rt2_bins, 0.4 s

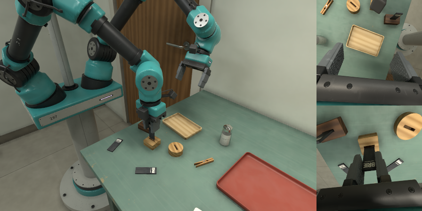R 626 53 890, 1 1 -100, 99 11 1, 24. L 626 258 1006, 5 -55 -83, -100 -9 0, 94. Camera 1034 -293 1313, -62 58 -53, 68 73 0

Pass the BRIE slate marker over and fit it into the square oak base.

0 128 128 121 128 128 128 216 128 128 128 128 128 128 1
